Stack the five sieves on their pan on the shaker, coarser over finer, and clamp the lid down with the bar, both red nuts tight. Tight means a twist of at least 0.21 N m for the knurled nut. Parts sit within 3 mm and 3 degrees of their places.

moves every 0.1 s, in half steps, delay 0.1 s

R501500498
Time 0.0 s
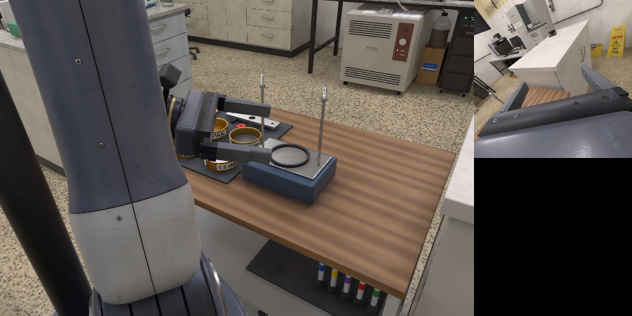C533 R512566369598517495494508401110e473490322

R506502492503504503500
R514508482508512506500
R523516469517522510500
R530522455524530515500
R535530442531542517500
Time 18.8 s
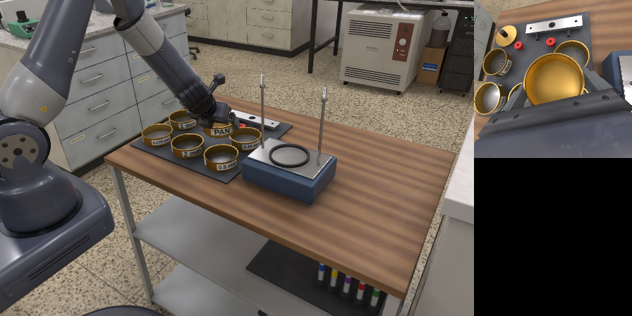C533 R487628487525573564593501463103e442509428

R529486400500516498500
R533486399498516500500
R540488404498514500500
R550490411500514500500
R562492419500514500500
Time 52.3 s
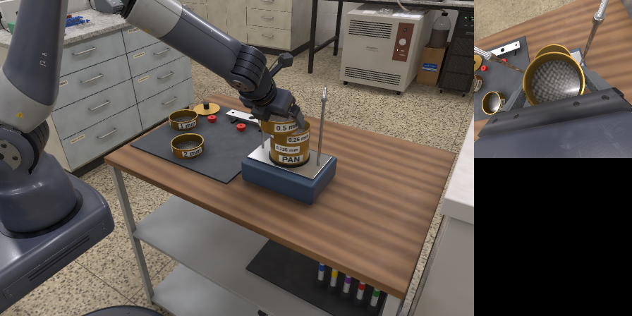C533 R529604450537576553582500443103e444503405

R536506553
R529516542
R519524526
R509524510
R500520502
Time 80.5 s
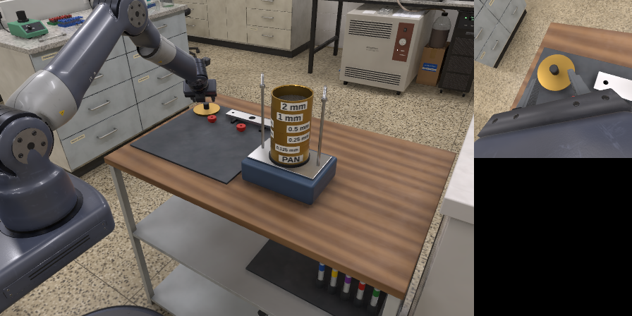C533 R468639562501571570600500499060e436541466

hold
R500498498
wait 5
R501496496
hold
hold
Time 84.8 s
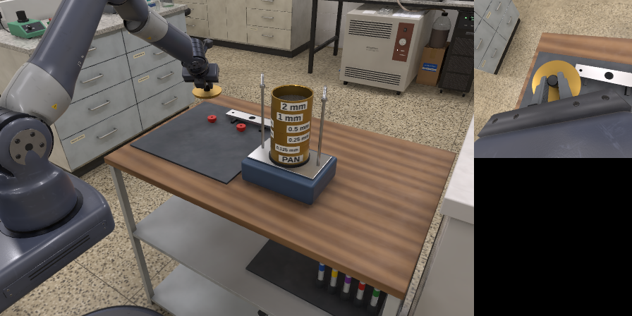C533 R474617542510570570599500486021e433518449

R520464400498512500500
R519464403500512500500
R519462401500512500500
R519462401500512500500
R520464400500512500500
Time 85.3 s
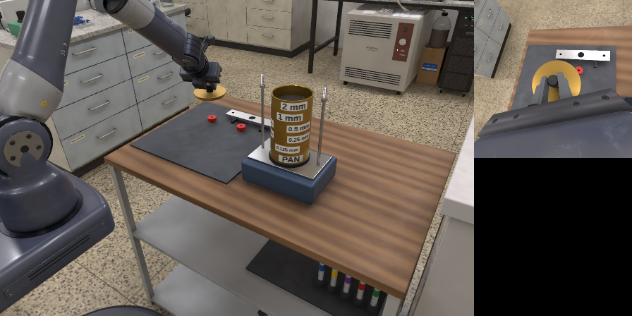C533 R479607515517571569597500475021e430504432

R520464398500514500500
R519464401500514500500
R519464403498512500500
R519464403498512500500
R520462400500512498500
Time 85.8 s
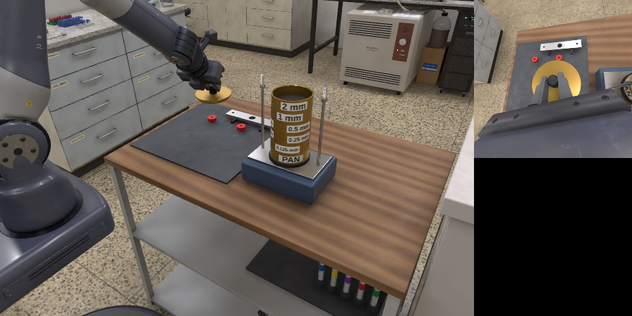C533 R485597488525571566593500463021e422494414

R521462402500512500500
R527462403500512500500
R536464404500514500500
R548466412500514500500
R562466419498512500500
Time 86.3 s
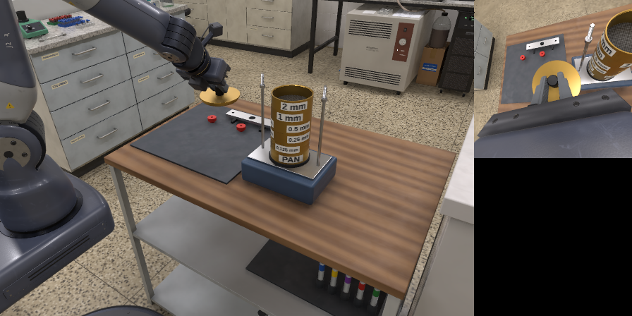C533 R493587462533571563588500453021e414490401

R574468426498512500500
R580470433500512500500
R584472442500510498500
R586474450500510498500
R580482474500508500500
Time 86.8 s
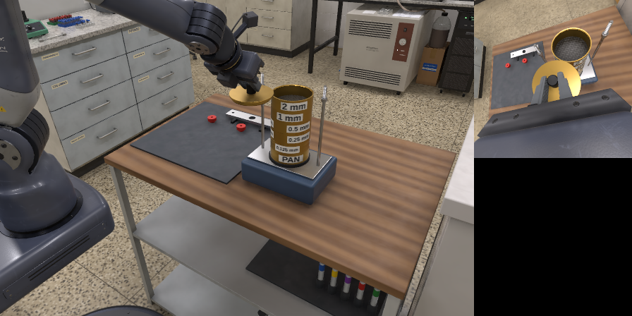C533 R515579444539571558583500444021e421491398

R567490498500504500500
R546496511
R524498513
R511498510
R506500507
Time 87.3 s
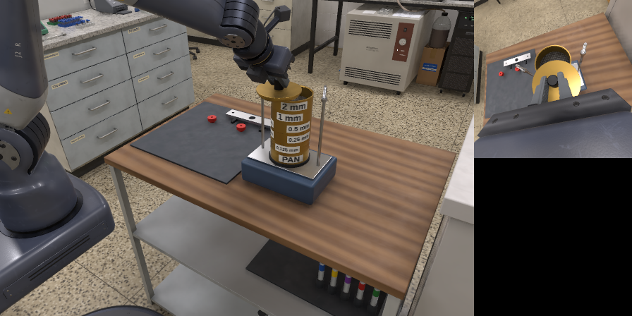C533 R526578445540571558582500443021e429494399

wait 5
R498498500
hold
R498500500
hold
hold
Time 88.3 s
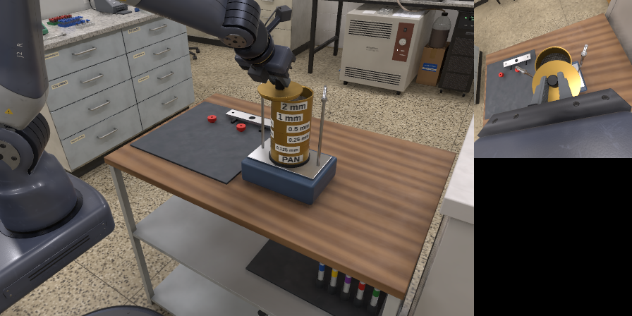C533 R526578446540571558582500443021e430494399

R511498518
R524500537
R532502548500502500500
R535504551
R526514539
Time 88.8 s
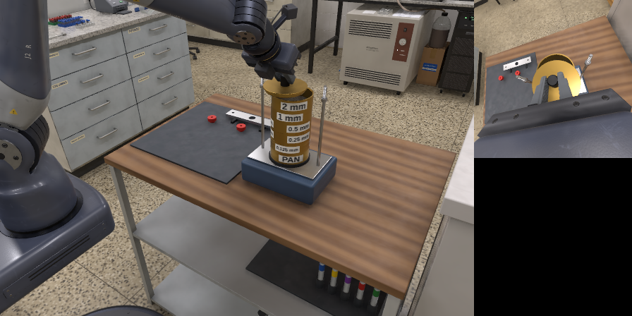C533 R532579454540571557582500442021e436498404

R516526523
R506524509
R500518502
R498514499
R498512499
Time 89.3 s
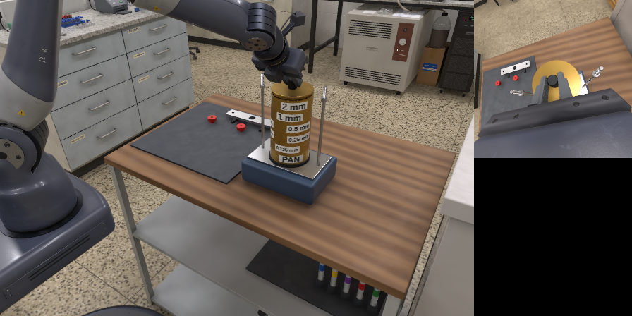C533 R535585459541571557581500442021e440501406

R498506499
hold
hold
R498502499500500500524
R498500499
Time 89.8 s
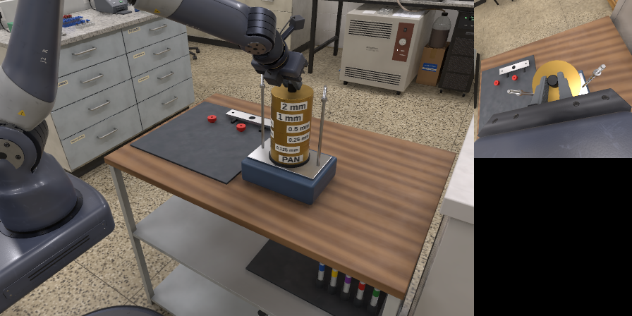C533 R535586459541571557581500442021e441501406

hold
hold
hold
hold
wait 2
R494476493
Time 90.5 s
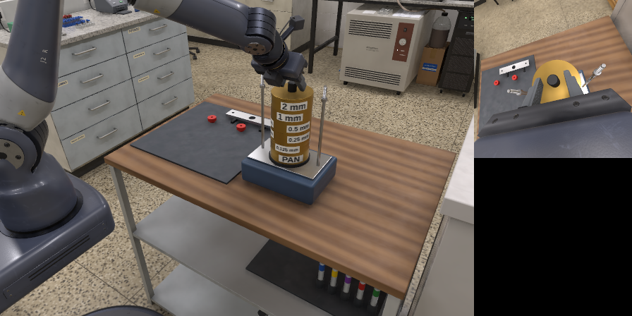C533 R535586459541571557581500442045e441501406

R489452488500498500500
R481442499497492503500
R475446516493484504500
R471468540489476505500
R471490559487470505500
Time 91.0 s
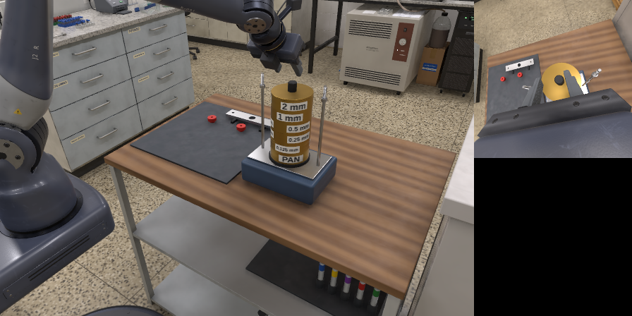C533 R531574461535574558586499449045e435498406

R473504566485466506500
R473506564483466506500
R472512563484466504500
R472520563484466502500
R471530559484466500500
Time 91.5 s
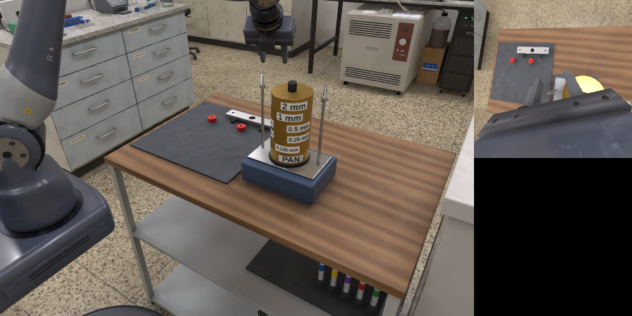C533 R523576479513584553598498479045e442504415

R471538557485466498503
R472548554484468496500
R473556550484468494504
R473560550486468493500
R471562550486468493500
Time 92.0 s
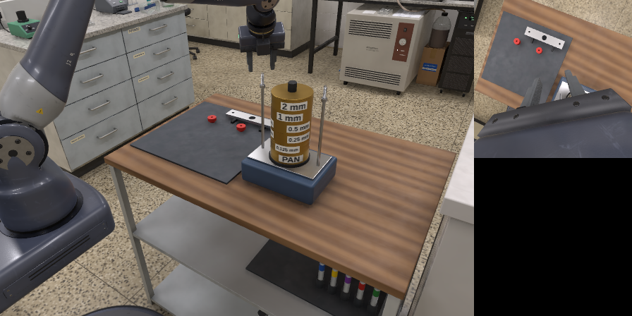C533 R516589494501591541599494511049e447512428

R471562548484466494500
R473562548484468492503
R473562548485468491500
R475560548486468493500
R475562548484468494500
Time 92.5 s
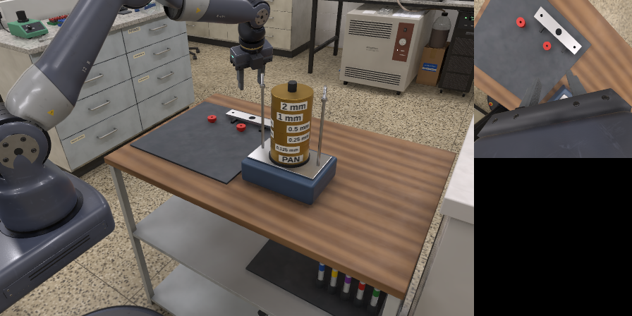C533 R509607508497597526590491543052e450524442

R475564549484468492503
R475560548485468491500
R475562548486468493500
R474570552486468493500
R474574554486470493500
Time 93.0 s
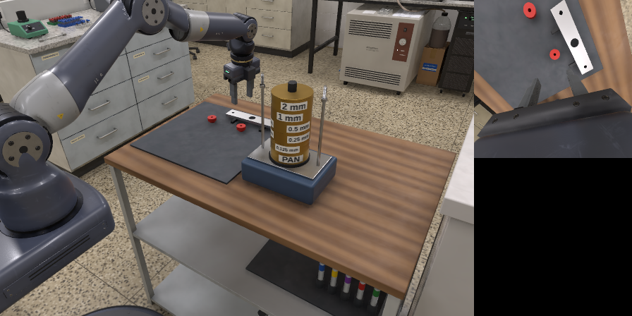C533 R502625523498600510572495569055e449544458

R477568547490478494500
R483560537495486495500
R489540523499492496500
R491528515500494498500
R498512507
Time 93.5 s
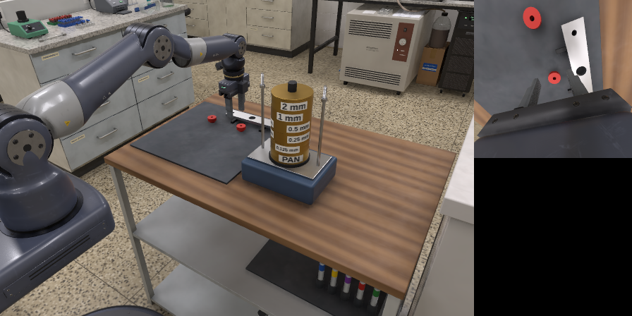C533 R497641533501600503559497580055e447561466

R499506502
hold
hold
hold
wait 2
R501498496
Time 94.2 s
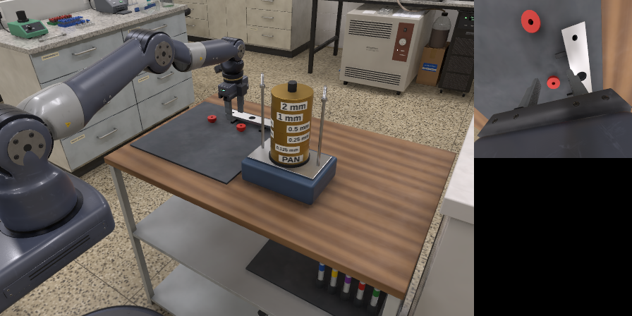C533 R497643534501600503559497581055e447563466

hold
hold
hold
B504498501
B515493502
B528486503
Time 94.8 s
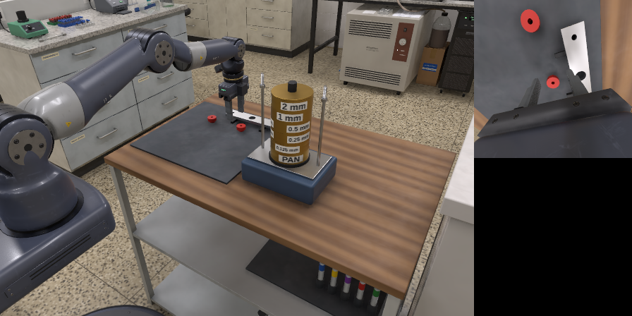C533 R498642536502600503559497581055e450563468

R504502501500500500500 B535483504
B532485504
B521490502
hold
hold
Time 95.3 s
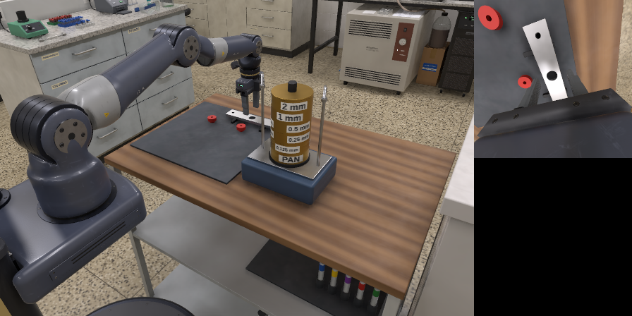C533 R511643544501600503558497581055e462562475

hold
hold
hold
hold
hold
R505514495
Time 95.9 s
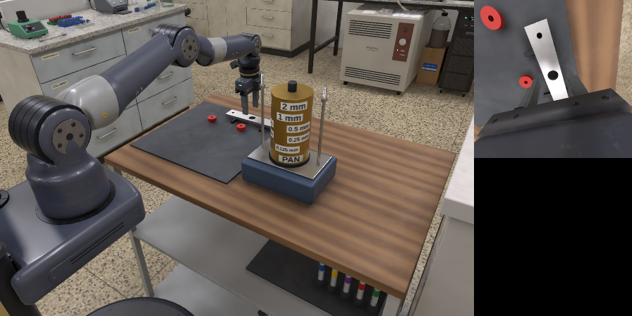C533 R510643544502600503558497581055e462563475

R508530492
R508536492498500500500
R505532495
R501524496
R500512498
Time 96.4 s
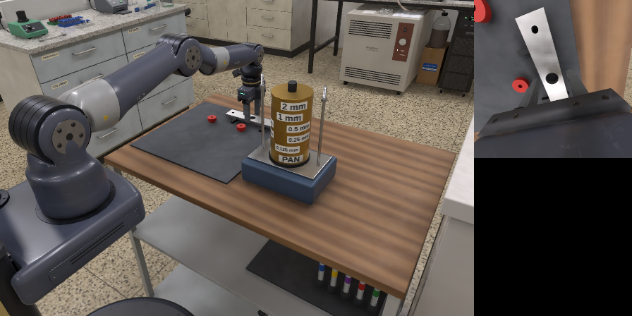C533 R512651542501600502558498581055e463569475

hold
R500500498
hold
hold
R500498498500500500477
hold
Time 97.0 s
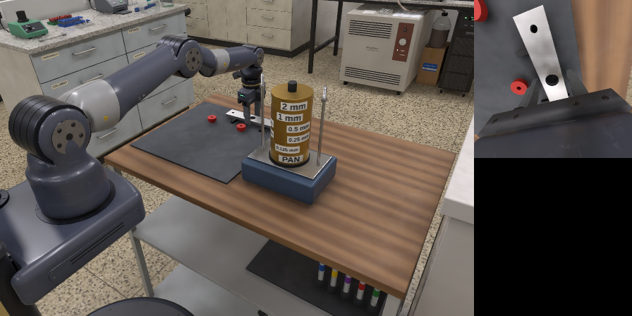C533 R512652543501600502558498581051e463570475

hold
hold
hold
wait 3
R500474498
R499448496
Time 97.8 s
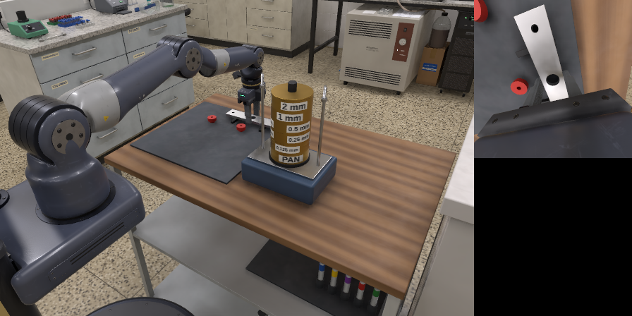C533 R512651542501600501558498581042e463569475

R500420484
R500408467
R502404450
R503412437
R505414431
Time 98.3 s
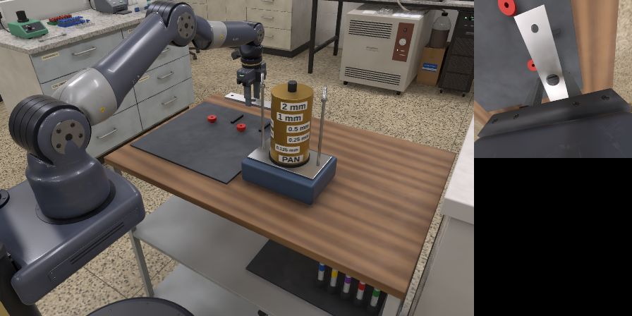C533 R512627533502600502558497582042e461542468

R503416431
R503418431
R505416431
R503416431500500502500
R503414431
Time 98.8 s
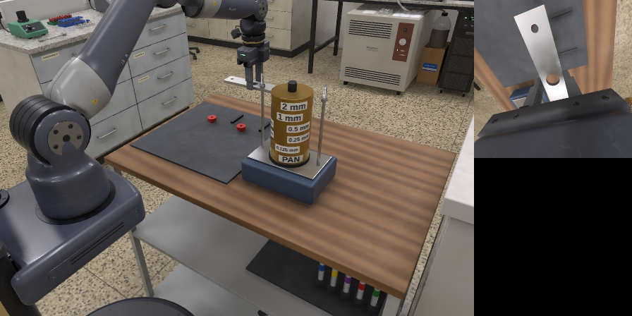C533 R514605514501600502558497581042e458520453

R503416431
R505416429
R506422426
R505430420
R505442412
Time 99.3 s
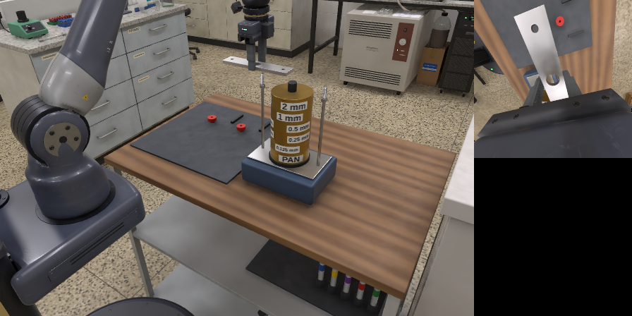C533 R515584494501600502558497581042e452506438

R505456404
R507472397
R507484397
R507492395
R508496399
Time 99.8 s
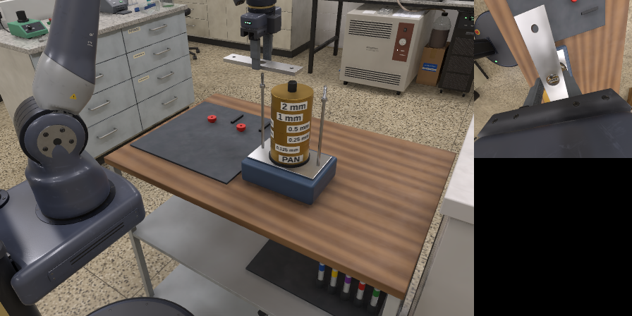C533 R517577466501600502558498581042e445497423

R513500419
R517502444
R515506478
R513506503
R509504512
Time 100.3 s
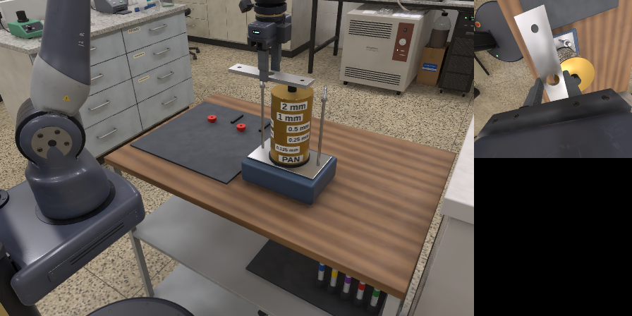C533 R521578454501600502558498581042e446497418

R504500507
R500498502
hold
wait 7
R517498502
R536498505
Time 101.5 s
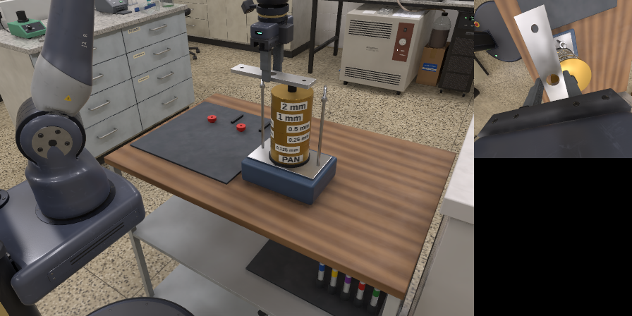C533 R522579456501600502558498581042e448498420

R547500507
R547500507
R538500505
R526502504501500498500
R513502501
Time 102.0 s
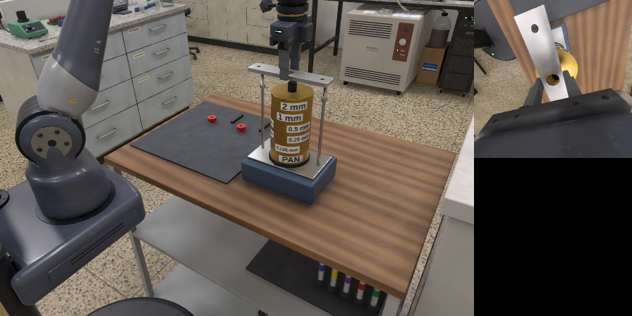C533 R534579457501600502558498581042e457503422

R502502500
hold
R498498499
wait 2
R500500498
R500504498
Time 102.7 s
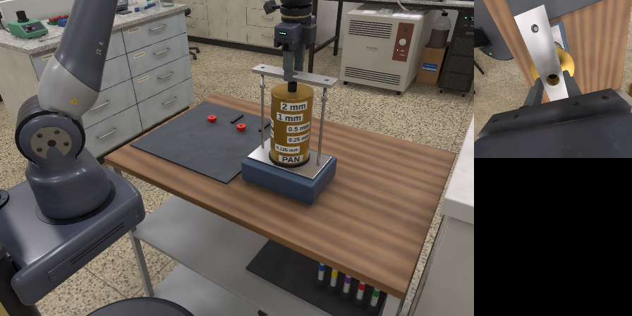C533 R535580458502600502558497581042e458504423

R498508500
R498508500
R498508499
R500506498
R500506498
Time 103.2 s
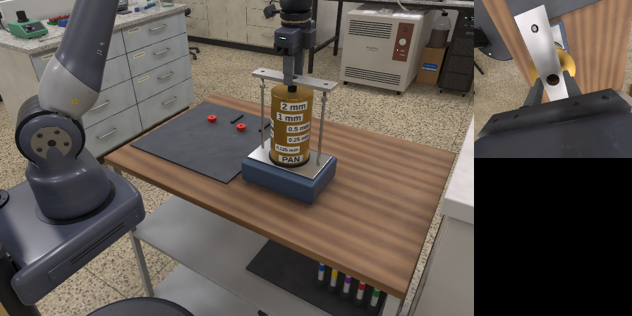C533 R535583458502600502558497581042e458504423

R498508499
R498508499
R498508499
R500508498
R500508498
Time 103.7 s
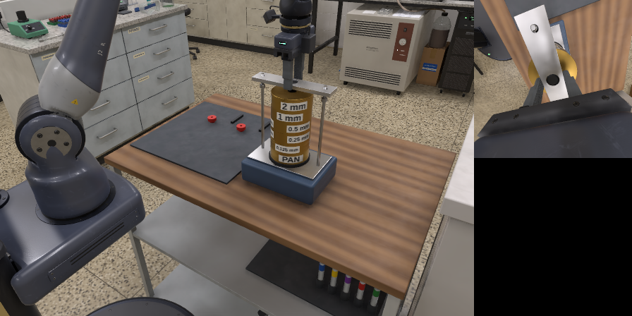C533 R535586458502600502558497581042e459504423

R498506500
R498506500
R500508498
R500508498
R498508499
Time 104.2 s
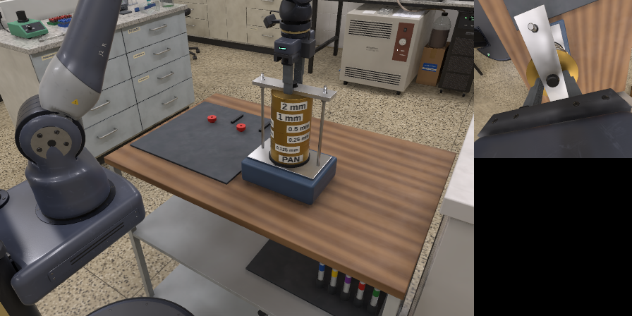C533 R535588458502600502558497581042e459505423

R498508499
R498510499
R498498499
hold
hold
hold
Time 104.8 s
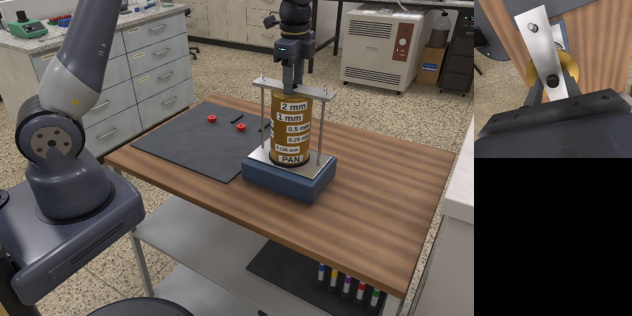C533 R535589458502600502558497581042e459505423

hold
hold
R498500499500500500515
hold
hold
R500498500
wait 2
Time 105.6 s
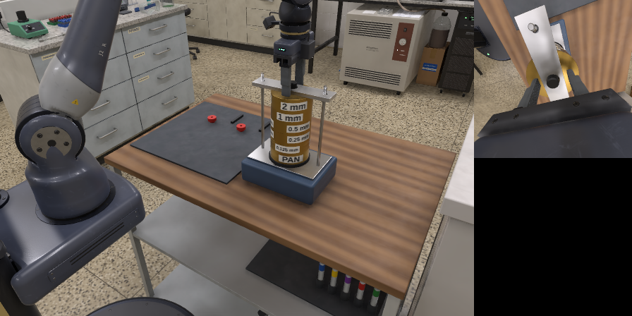C533 R535589458502600502558497581057e459505423

hold
hold
R495476495500490500496
R488452495500476500492
R482436500500460500500
R475436515500442500500
